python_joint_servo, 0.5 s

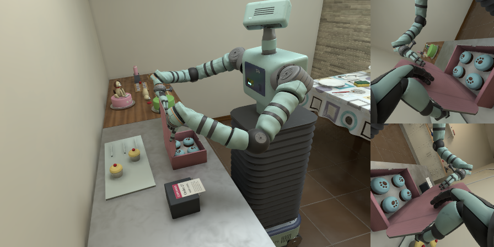R joints 58 47 -38 85 124 -77 -46, 547 -115 205, 28 24 -93, -15 97 20, 62, tips 11 1 104, 17 77 105, 5 76 105. L joints 53 37 -24 84 117 -92 -40, 548 106 205, 28 -24 -93, 17 97 -20, 63, tips 11 -1 104, 18 -77 105, 4 -76 105. Torso joints 289. Base. Camera 672 977 713, -19 -86 -47, -96 26 -9
right.servo_j([1.007, 0.819, -0.655, 1.491, 2.159, -1.346, -0.809])
right.gripper.move(0.062)
right.move_thumb(0.011, 0.001, 0.104)
right.move_index(0.017, 0.077, 0.105)
right.move_middle(0.005, 0.076, 0.105)
left.servo_j([0.928, 0.638, -0.413, 1.466, 2.045, -1.600, -0.700])
left.gripper.move(0.063)
left.move_thumb(0.011, -0.001, 0.104)
left.move_index(0.018, -0.077, 0.105)
left.move_middle(0.004, -0.076, 0.105)
torso.move(0.289)
base.move(0.000, 0.000, 0.000)

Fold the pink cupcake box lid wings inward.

right.servo_j([0.981, 0.896, -0.738, 1.748, 1.742, -1.077, -0.261])
right.move_thumb(0.014, 0.002, 0.105)
right.move_index(0.018, 0.077, 0.105)
right.move_middle(0.003, 0.077, 0.106)
left.servo_j([0.850, 0.663, -0.448, 1.719, 1.679, -1.409, -0.228])
left.gripper.move(0.062)
left.move_thumb(0.014, -0.003, 0.104)
left.move_middle(0.003, -0.076, 0.105)
